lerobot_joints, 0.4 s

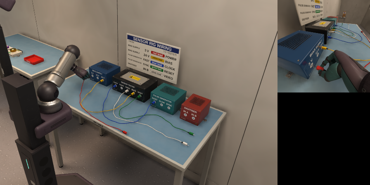R joints -23 71 39 65 92 -86 -1, 626 290 59, 57 2 -82, 4 -100 1, 2, tips 18 33 124, 19 56 126, 7 45 63, -10 43 55, -22 42 51. Torso joints 759. Base. Camera -628 -1135 1077, 69 49 -53, 60 -80 3
{"j1.pos": -22.7, "j2.pos": 71.1, "j3.pos": 39.2, "j4.pos": 65.3, "j5.pos": 92.1, "j6.pos": -86.2, "j7.pos": -0.9, "grip.pos": 2, "thumb_x.pos": 18.5, "thumb_y.pos": 33.5, "thumb_z.pos": 124.3, "index_x.pos": 18.9, "index_y.pos": 55.9, "index_z.pos": 125.7, "middle_x.pos": 6.7, "middle_y.pos": 45.3, "middle_z.pos": 63.1, "ring_x.pos": -9.9, "ring_y.pos": 43.1, "ring_z.pos": 55.5, "little_x.pos": -21.8, "little_y.pos": 41.8, "little_z.pos": 50.6, "t1.pos": 758.7, "forward.pos": 0.0, "left.pos": 0.0, "turn_left.pos": 0.0}

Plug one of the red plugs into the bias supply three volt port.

{"j1.pos": -22.7, "j2.pos": 71.4, "j3.pos": 39.0, "j4.pos": 64.5, "j5.pos": 91.8, "j6.pos": -85.9, "j7.pos": -1.3, "grip.pos": 0, "thumb_x.pos": 21.3, "thumb_y.pos": 50.6, "thumb_z.pos": 118.5, "index_x.pos": 19.4, "index_y.pos": 39.0, "index_z.pos": 118.6, "middle_x.pos": 6.8, "middle_y.pos": 44.5, "middle_z.pos": 63.6, "ring_x.pos": -10.1, "ring_y.pos": 43.4, "ring_z.pos": 55.4, "little_x.pos": -21.0, "little_y.pos": 41.0, "little_z.pos": 51.0, "t1.pos": 758.7, "forward.pos": 0.0, "left.pos": 0.0, "turn_left.pos": 0.0}
